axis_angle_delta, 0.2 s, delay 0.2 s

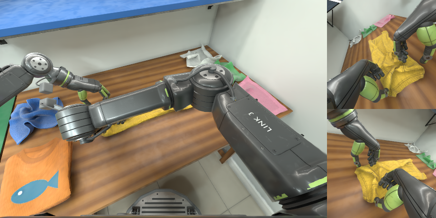R 368 204 56, 5 23 -97, 94 -33 -4, 34, tips 15 22 124, 21 71 125, 4 72 125, -12 72 121, -28 74 109. L 466 266 52, -13 -6 -99, -44 90 0, 33, tips 15 -23 124, 21 -71 125, 4 -71 125, -13 -72 122, -28 -74 109. Base. Head 0 52. Camera 98 4 490, 62 0 -78, 0 -100 0

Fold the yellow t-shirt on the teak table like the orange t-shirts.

right position: -0.2 0.8 -0.2; rotation: 0.65 0.08 -0.75 0.7; gripper: 3.4; thumb: 0.0 -0.1 0.0; index: 0.0 0.0 0.0; middle: 0.0 0.0 0.0; ring: 0.0 0.0 0.0; little: 0.0 0.0 0.0
left position: -0.1 0.3 -0.2; rotation: 0.74 0.15 -0.66 1.3; gripper: 3.3; thumb: 0.0 0.0 0.0; index: 0.0 0.0 0.0; middle: 0.0 0.0 0.0; ring: 0.0 0.0 0.0; little: 0.0 0.0 0.0
base: 0.0 0.0 0.0
head: 0.1 0.0
